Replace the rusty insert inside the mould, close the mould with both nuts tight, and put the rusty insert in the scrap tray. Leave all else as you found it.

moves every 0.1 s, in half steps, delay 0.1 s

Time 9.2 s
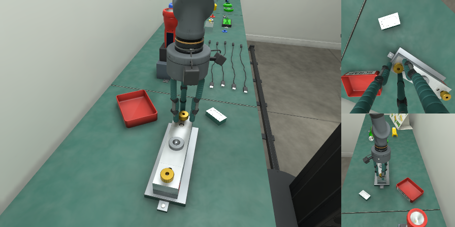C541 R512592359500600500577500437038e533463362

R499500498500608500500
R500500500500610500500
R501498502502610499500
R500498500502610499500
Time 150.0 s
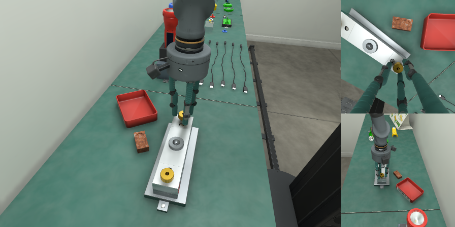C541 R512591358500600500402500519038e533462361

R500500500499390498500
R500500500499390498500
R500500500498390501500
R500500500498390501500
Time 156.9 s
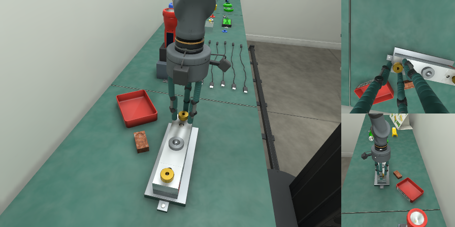C541 R512592358500600500581500442038e536464364

R500500500498388501500
R501500502500390500500
R500500500500390500500
R500500500500388500500
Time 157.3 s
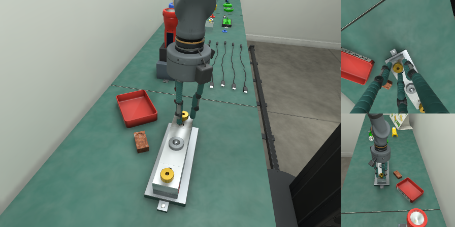C541 R512592358500600500598500521038e537465365

R500500500499388498500
R500500500499390498500
R499500498500396500482
R500500500500428500500
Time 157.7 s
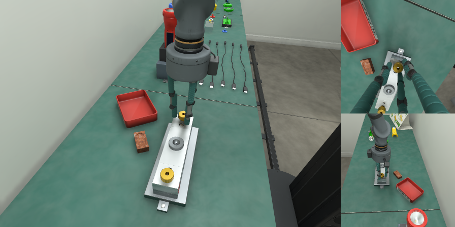C541 R512592358500600500552500585037e538465365

hold
R500502500500534500500
R500502500500586500500
R500502500500608500500
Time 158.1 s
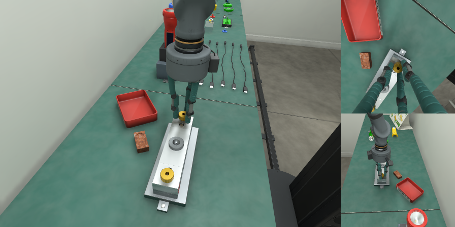C541 R512592358500600500566500575028e537465365

R500502500500612500500
R500502500500612500500
R500502500502612499500
R500502500502612499500
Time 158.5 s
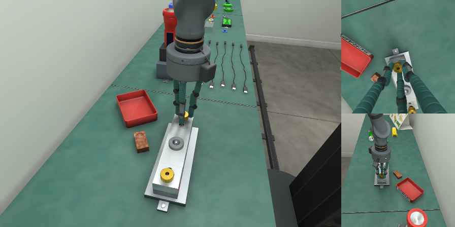C541 R512592358500600500600500502028e536465365

R500500500502612499500
R500500500502610499500
R500500500502610499500
R500500500502610499500
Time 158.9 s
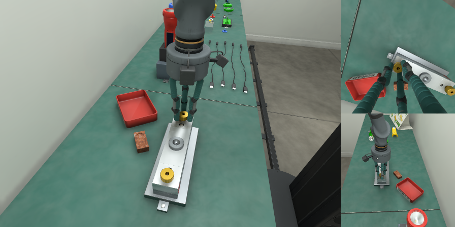C541 R512592358500600500569500428028e535464364

R500500500502612499500
R500500500502612499500
R500500500502612499500
R500500500502610499500
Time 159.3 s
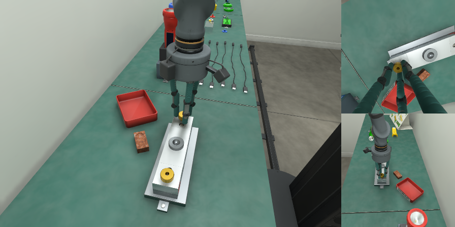C541 R512592358500600500492500400028e534463363

R500500500502610499500
R500500500502610499500
R500500500502612499500
R500500500502610499500
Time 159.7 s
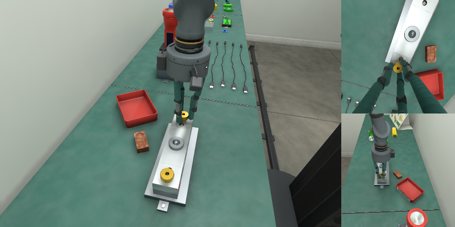C541 R512592358500600500421500438028e533463362

R500500500502610499500
R500500500502612499500
R500500500502610499500
R500500500502612499500
